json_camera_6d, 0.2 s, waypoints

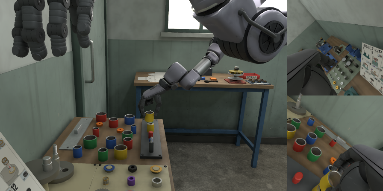R 28 82 1107, -6 96 27, -100 -6 -1, 33, tips 15 24 124, 23 71 125, 5 71 125, -12 43 56, -28 40 51. L -97 -64 289, -2 96 27, 22 -26 94, 96, tips 15 12 123, 26 -105 124, 5 -106 125, -16 -106 122, -40 -102 103. Base. Camera 484, 2 -96 -27
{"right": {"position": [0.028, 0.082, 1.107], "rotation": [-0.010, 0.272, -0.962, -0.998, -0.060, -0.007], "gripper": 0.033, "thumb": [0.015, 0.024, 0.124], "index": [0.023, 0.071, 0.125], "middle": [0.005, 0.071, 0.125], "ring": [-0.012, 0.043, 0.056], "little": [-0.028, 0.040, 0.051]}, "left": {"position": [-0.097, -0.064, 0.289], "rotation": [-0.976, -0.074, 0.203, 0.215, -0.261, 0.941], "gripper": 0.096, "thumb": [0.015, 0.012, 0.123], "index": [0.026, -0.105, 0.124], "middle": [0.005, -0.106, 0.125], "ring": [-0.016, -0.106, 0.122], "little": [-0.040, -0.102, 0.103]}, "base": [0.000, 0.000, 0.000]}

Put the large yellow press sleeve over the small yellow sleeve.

{"right": {"position": [0.034, 0.081, 1.107], "rotation": [-0.009, 0.270, -0.963, -0.998, -0.056, -0.006], "gripper": 0.018, "thumb": [0.020, 0.063, 0.108], "index": [0.021, 0.050, 0.119], "middle": [0.005, 0.050, 0.117], "ring": [-0.012, 0.043, 0.056], "little": [-0.028, 0.040, 0.051]}, "left": {"position": [-0.098, -0.064, 0.289], "rotation": [-0.976, -0.077, 0.204, 0.217, -0.260, 0.941], "gripper": 0.096, "thumb": [0.015, 0.012, 0.123], "index": [0.026, -0.105, 0.124], "middle": [0.005, -0.106, 0.125], "ring": [-0.016, -0.106, 0.122], "little": [-0.040, -0.102, 0.103]}, "base": [0.000, 0.000, 0.000]}
